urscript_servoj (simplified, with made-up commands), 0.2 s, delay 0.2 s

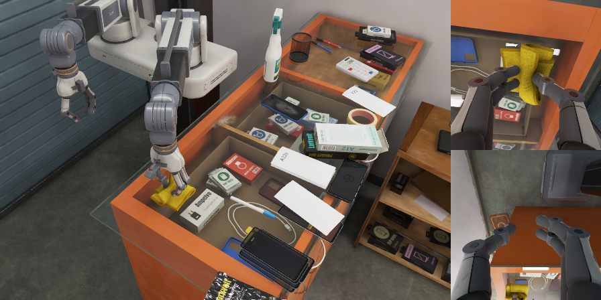R joints -33 103 115 0 -103 -151, 487 115 100, 0 0 -100, -100 -7 0, 30, tips 0 -24 145, 12 23 146, -12 23 146. L joints 34 97 157 0 -96 59, 525 495 47, 0 0 -100, 6 -100 0, 19, tips 0 18 145, 12 -17 147, -12 -17 147. Torso joints 715. Camera 986 972 825, -60 -39 -70, -56 83 1
right: servoj([-0.5756, 1.7983, 0.115, 0.0037, -1.7993, -2.6314])
right: rq_move(194)
right: set_thumb([0.000, -0.024, 0.145])
right: set_index([0.012, 0.023, 0.146])
right: set_middle([-0.012, 0.023, 0.146])
left: servoj([0.5997, 1.6885, 0.157, 0.0006, -1.6821, 1.0329])
left: rq_move(218)
left: set_thumb([0.000, 0.018, 0.145])
left: set_index([0.012, -0.017, 0.147])
left: set_middle([-0.012, -0.017, 0.147])
set_torso([0.715])

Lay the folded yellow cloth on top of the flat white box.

right: rq_move(195)
left: servoj([0.6119, 1.7182, 0.164, 0.0007, -1.7122, 1.0208])
left: rq_move(194)
left: set_thumb([0.000, 0.024, 0.146])
left: set_index([0.012, -0.023, 0.147])
left: set_middle([-0.012, -0.023, 0.147])
